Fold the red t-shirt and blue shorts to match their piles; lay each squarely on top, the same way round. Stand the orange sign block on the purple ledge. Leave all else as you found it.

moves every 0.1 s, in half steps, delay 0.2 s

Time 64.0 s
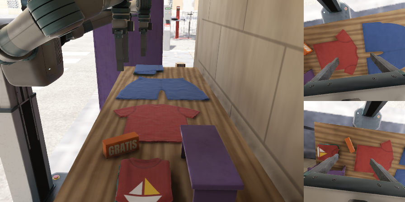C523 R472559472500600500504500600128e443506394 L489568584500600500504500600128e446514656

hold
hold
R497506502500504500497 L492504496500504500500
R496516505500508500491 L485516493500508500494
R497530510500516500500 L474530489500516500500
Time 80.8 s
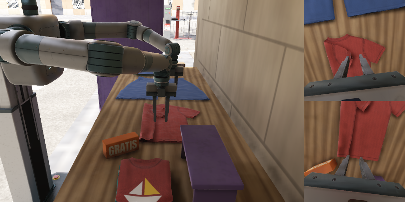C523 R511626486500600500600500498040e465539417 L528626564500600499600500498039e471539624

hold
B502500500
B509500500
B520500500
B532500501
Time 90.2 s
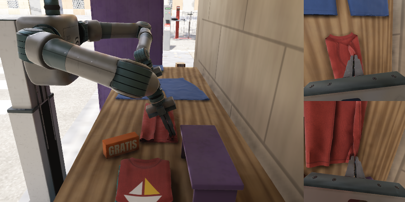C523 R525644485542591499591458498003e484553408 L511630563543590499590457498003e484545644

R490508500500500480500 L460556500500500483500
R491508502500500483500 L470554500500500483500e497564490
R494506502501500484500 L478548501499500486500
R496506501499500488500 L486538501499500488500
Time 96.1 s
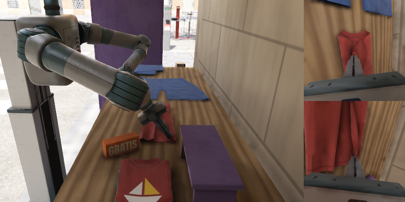C523 R523647485558582499582442498003e482561407 L502646563557582499582443498003e482564641

R493498500500500500510 L494498499502500499510
R496496501 L494496499
R497494500500500500513 L494494499500500500515
R497492500 L497492500
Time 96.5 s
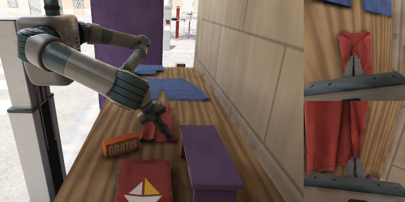C523 R522647485558582499582442498013e482560407 L501646563557582499582443498013e482564641

R497496500498500501514 L498492501500500500513
R497494500 L499490498
R496498498500500503500 L497490500
R492494499500500507500 L494488499501500504500
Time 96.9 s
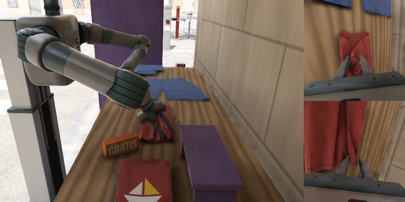C523 R522646485558582499582442498039e483559407 L501645563557582499582443498040e482563641

R487490499501500512500 L490486500500500510500
R480480500500500520500 L483480500500500520500
R473472500500500527500 L480472500500500527500
R468462501500500534500 L478464501500500534500
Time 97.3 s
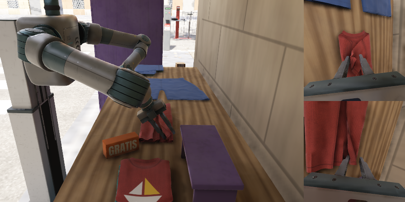C523 R521645485555584499584445498040e483557407 L500643563555584499584445498040e483561642

R463456500503500538500 L481460501503500538500
R463450500501500539500 L486454501501500539500e506418511
R461448501501500539500 L490450500501500539500
R461442501501500539500 L494446499501500539500
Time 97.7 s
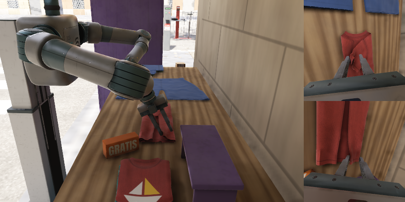C523 R517640485541591499591459498040e483551406 L498639563541591499591459498040e483554643

R460440502501502539500 L500442500501500539500
R462434503501502539500e505446504 L504440499501500539500
R462436503500500537500 L507440500500500537500
R468442504501500532500 L509446498501500532500
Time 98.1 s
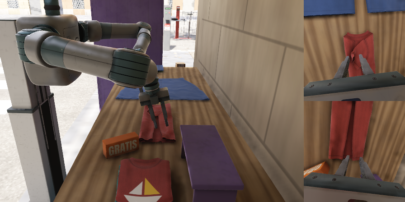C523 R511631485519598499598481498040e484540405 L497630563519598500598481498040e484539644

R474454502501500524500 L507456500501500524500
R481470501502500516500 L506470498499500516500
hold
hold
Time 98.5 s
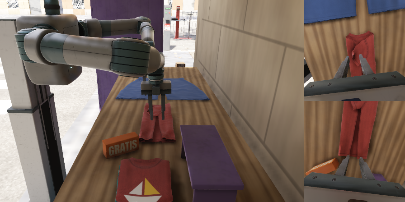C523 R506622486503600500600497498040e484535406 L499622563502600500600498498040e484533644

hold
hold
B500501500
B500510500
B500525500
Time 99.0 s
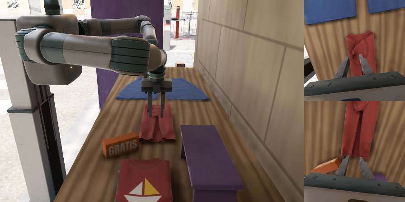C523 R506621486500600500600500498040e484535406 L499621563500600500600500498040e484532644

B500539500
B500545501
B500540501
B500526500
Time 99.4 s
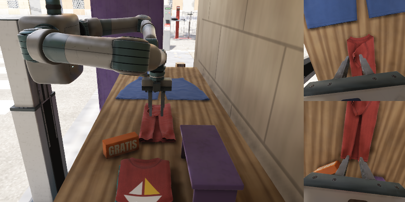C523 R506621496500600501600500498040e485535420 L499621573500600500600500498040e484532658

hold
hold
R498500487
hold
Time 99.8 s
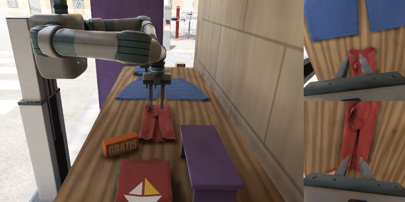C523 R506621507500600499600500498040e484535426 L500621585500600499600500498040e485532664

hold
hold
hold
hold
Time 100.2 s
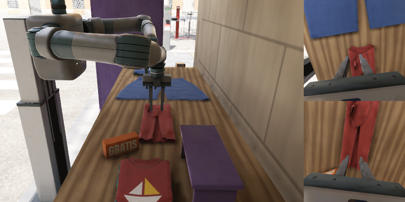C523 R506621505500600500600500498040e485535426 L500621582500600500600500498040e484532664

hold
hold
hold
hold
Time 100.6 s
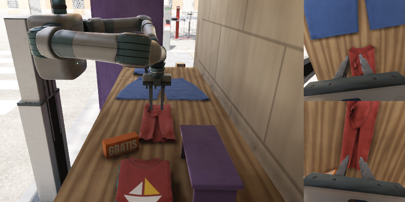C523 R506621506500600500600500498040e485535426 L500621583500600500600500498040e484532664

R494498499500504500500 L505498494500504500500
R492500496502510499500 L513496483500510500500
R488500491502516499500 L523494471500516500500
R483502487503522498500 L529494459501524502500
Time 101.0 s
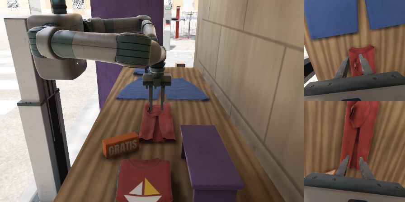C523 R506621506500600500600500497040e485535426 L500621583500600500600500497040e484532664

R481502484505530496500 L537492446501530502500
R477504482505536496503 L543492434501536502503
R476504481506542498500 L547492418500542503500
R473506480508546497500 L548492407498546501500
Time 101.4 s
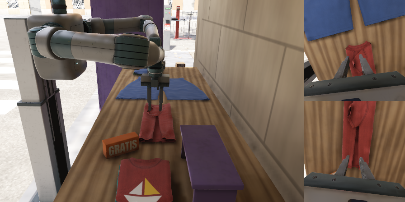C523 R504622504501600502599499484041e482536422 L505620576499600500599501484040e490532655

R473506477508550497500 L547492398498550501500e546498394
R473508477508552497500 L544494391500550500500
R475508476508552497500e471512464 L539496387501552502500
R475510479508552497500 L535498385501552502500
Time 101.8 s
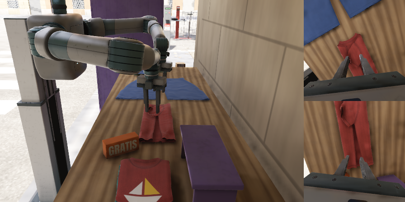C523 R500623501504600505592498460043e478538416 L513620562497600500592503460043e497532640

R477512479506552495500 L529500384500552503500
R479512481506552495503 L523504383498552501503
R481512481506552495500 L516506384498552501500
R483512480508552497500 L513508383498552501500e513516379
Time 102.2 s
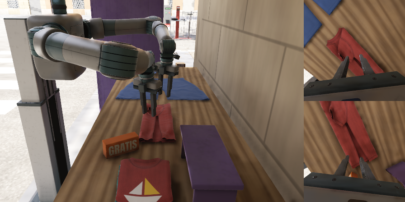C523 R497624498507600507579499439043e475540412 L519619546496600502579504439043e502533626

R483514480508552497500 L510510386498552501500
R486516481508552497500 L507512388498552501500
R487516482506552495500e477522479 L504516390498552501500
R490518483506552495500e479520481 L502518394501552502500
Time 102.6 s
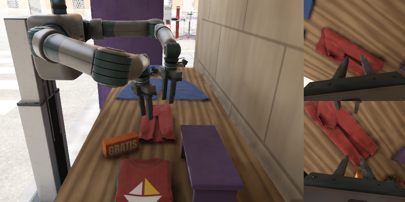C523 R495627494512599509555501417046e469545406 L522621526495600503555505417046e505536602

R490518483506552495500 L500520398501552502500
R490520483508552497503 L496524401498552501503
R493520483508552497500 L493528406498552501500
R495520484508554497500 L492530412498552501500
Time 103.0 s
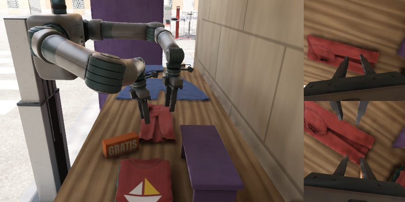C523 R493630491516598508530503405046e466548403 L523624509494600505530507405046e503540583

R497520485506552495500 L491534420498552501500
R497520485506550495500 L491536427498550501500
R498520487505540496500e486520491 L491536437498540501500e470530418
R498520487503528498500 L491536447500528500500
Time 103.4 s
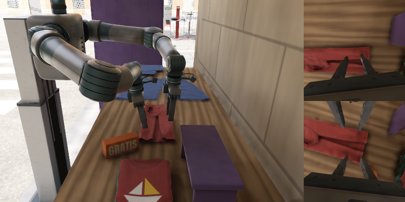C523 R493634488520598507502507400049e463553401 L522629495494600507502507400049e499546568

R500518490 L492532459
R498516491 L492530469
R500512493 L493524480
R499508496 L495516486
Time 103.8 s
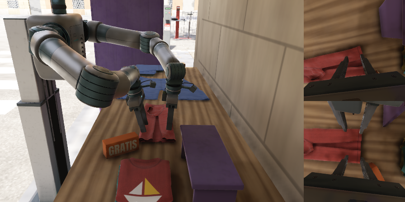C523 R493637485523597506486509401049e461555400 L521635486495600508486507401049e495550559

L495510494
hold
hold
hold
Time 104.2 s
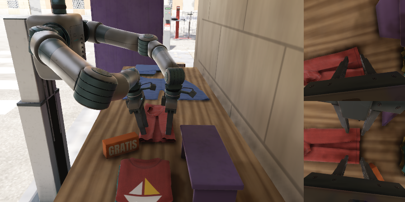C523 R493638484523597506486509401049e460556400 L520638483495600507486507401049e494552556

hold
hold
hold
R498498504 L498496504
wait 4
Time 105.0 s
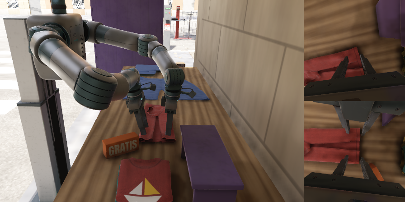C523 R493639485523597506486509401049e460556400 L520638484495600507486507401049e494552557

R498502501 L498502501
R498508501 L498508501
R498516501 L498516501
R498522504 L498522504
R498524504 L500526503
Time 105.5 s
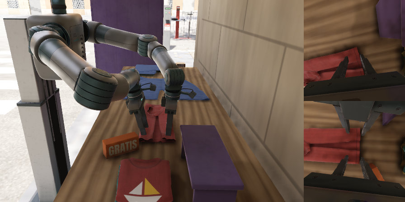C523 R493640485523597506486509401049e460557400 L520640484495600507486507401049e493552556

R498526504 L500528503
R500526503 L500528503
R498528501 L498528504
R498528501 L498528504
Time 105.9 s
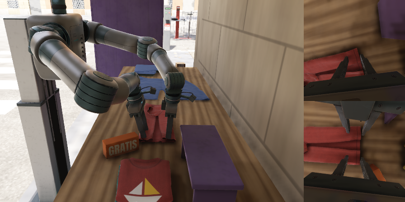C523 R493643485523597506486509401049e460559401 L521644484495600507486507401049e493555556

R498526501 L498526504
R500522503e502506503 L498524501
R500518503e502506503 L498518501
hold
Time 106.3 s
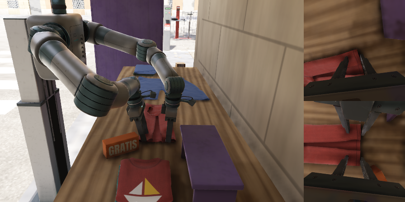C523 R493648485523597506486509401049e460562401 L521649484495600507486507401049e492559555

hold
hold
hold
hold
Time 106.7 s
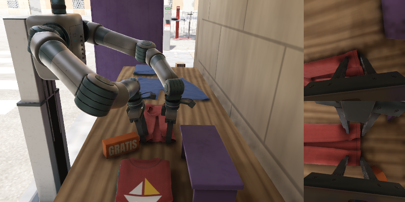C523 R493649485523597505486509401049e461562402 L521650484495600508486507401049e491560554

R498506504502500499494 L498500504500502500496
R499504506502500499490 L499500506500502500490
R499504508 L499500508
R498504511500500500492 L500500510497500500493
R499504513
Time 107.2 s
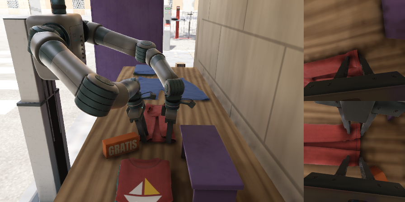C523 R493649485523597505486509401039e461562402 L521650484495600508485507401039e491560554

R499502513501500502496 L500500510497500500494
R498502511 L500500510500500500500
R500502510502500499493 L500500510500500500495
R500502510502500499500 L500500510e500498500
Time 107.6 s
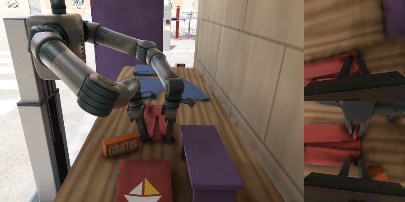C523 R493649487522597505486508401027e462563403 L521650485495600507485506401026e492559556

R498500511502500499495 L500500510500500500494e501496502
R498500511 L500500510
R498500511500500500494 L500500510500500500494
L501500512
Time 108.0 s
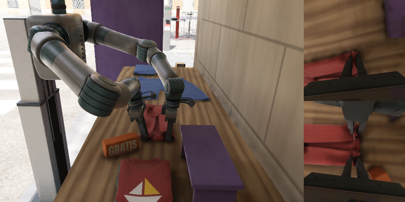C523 R494649488523597506486509401016e462563404 L521650486495600507485507401015e493558557

R499500508500500500496 L501500512500500500497
R499500508 L501500512
R498500511 L500500510
R498500511 L500500510
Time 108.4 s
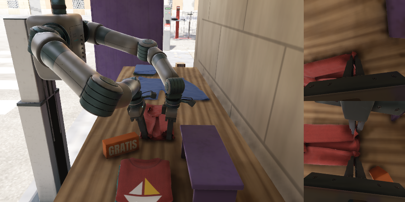C523 R494649489523597506486509401007e463563404 L521650487495600507485507401007e493558558

R498498511 L500500510
L500500510
hold
hold
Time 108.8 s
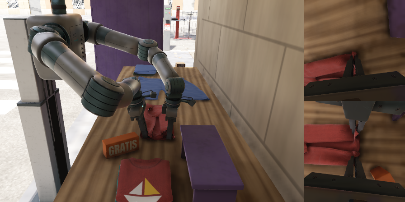C523 R494649490523597506486509401007e464564405 L522650488495600507485506401007e494558559

hold
R498492501 L499490506
R500482503 L499480506
R498468504 L499468506
R498458507 L498458507
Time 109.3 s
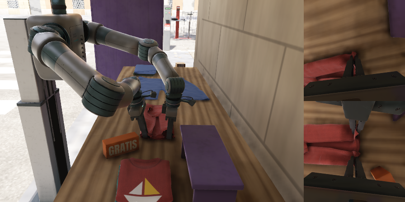C523 R494648490523597506486509401007e464563405 L522649489495600507485507401007e494557560

R498448511e512468503 L498446511
R499438516 L499436516
R501430524496500501500 L498428524497500500500
R499424533493500500500 L499424533493500500500
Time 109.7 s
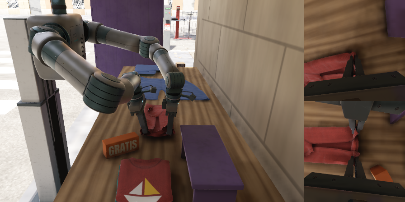C523 R494641491523597506486509401007e466559406 L522642490495600507485507401007e496553562

R501422542491500502500 L499420543490498500500e531452572
R501420552490500500500e564454560 L501422552490500500500e529448580
R499424560488500501500 L499424560491500502500
R501428566488500501500 L500426567490500503500
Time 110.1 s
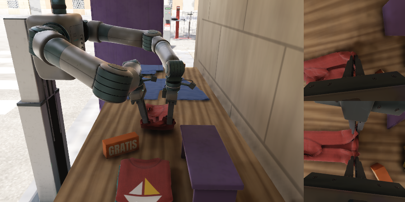C523 R494630497523597502486506401007e473554412 L522630495496600503486503401007e501545573

R502434573488500501500 L500432574490500503500
R501440579488500501500 L502440580488500501500
R501446586488500501500 L501446586488500501500
R500452592488500501500e564464617 L502452590488500501500e506474612
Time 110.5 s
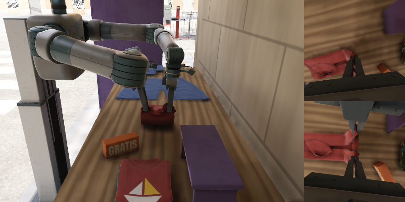C523 R495620506522597497486500401007e482548422 L522621504495600498485498401007e503540585

R503460595490500500500e557466625 L501458596490500503500
R502466598490500500500 L502464598491500502500
R502474600490500500500 L502474600491500502500
R501480603490500500500 L501482603491500502500
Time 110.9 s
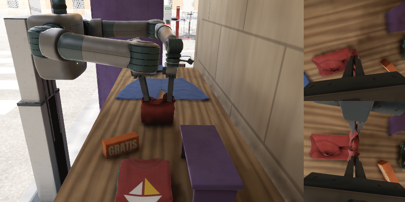C523 R495612522522597491486494401007e494541445 L523613520495599491485491402007e504534608

R501488603490500500500 L501490603488500501500
R501496603490500500500e526476633 L501496603488500501500
R501504603490500500500 L503504602488500501500
R502512600490500500500e510468629 L502510600490500500500
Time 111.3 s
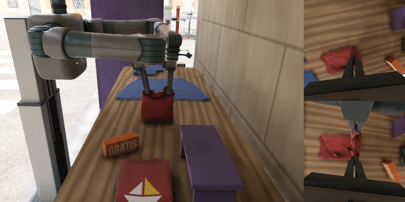C523 R496610536522597486486489402007e498540461 L523611534495599487485486402007e503534622

R502520598490500500500 L502520598491500502500
R502526593490500500500 L502526593491500502500e463524594
R502532588490500500500 L502534590491500502500e461526588
R502540583490500500500 L503540585490500500500
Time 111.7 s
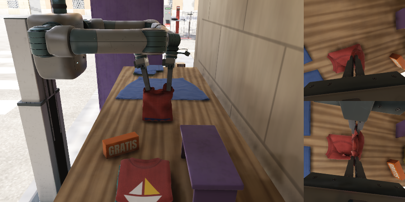C523 R496613554521595479486482403007e500536486 L524613552494598480486479403007e496538644

R501546579490500500500 L503546578488500501500
R501552572492498499500 L501552572488500501500
R500558564492498499500 L500556564490500500500
R501562559492500499500 L500560557490500500500
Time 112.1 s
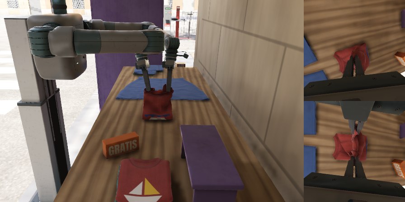C523 R497620567521594473486476404006e498540503 L525620565494596474486473405007e489544657

R501566549490500500500 L500564550490500500500
R501566542490500500500 L499568543490500500500
R500566530492500499500 L499566533490500500500e475540526
R499562523492500499500 L499562523492500499500
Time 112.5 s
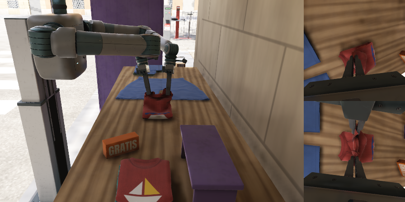C523 R497629574521593468486471405006e496545513 L525629573493595469486469406007e484549663

R498554514 L501554514493500500500
R499546508494498499500e483544527 L499546508494500499500
R498536504e487540517 L498536504
R498528501497500500500 L498528501497500500500
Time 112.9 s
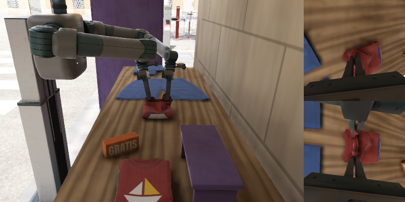C523 R497640579521591464486466407006e492553522 L525640577493593464486464408007e480556667

R497516500 L497516500497500500500
hold
hold
hold
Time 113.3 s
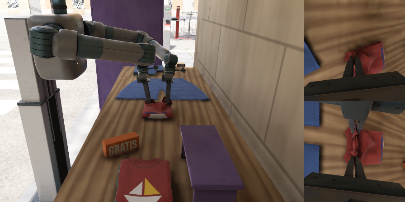C523 R497643579521590463486465407006e490557523 L525644578493593463485462409007e479558668

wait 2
R498498497 L499498496
R499498496 L498498494
hold
R499498496
hold
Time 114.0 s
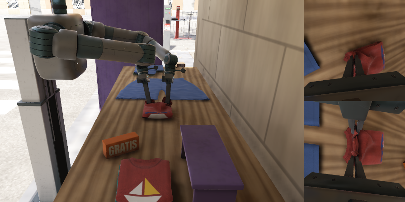C523 R497644579521590463486465407006e490557523 L525644577494593463486462409007e479558667

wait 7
R498498504 L500498503
R499498508 L499498508
R498498511 L499498513
R498498511500500500506 L498498514500500500506
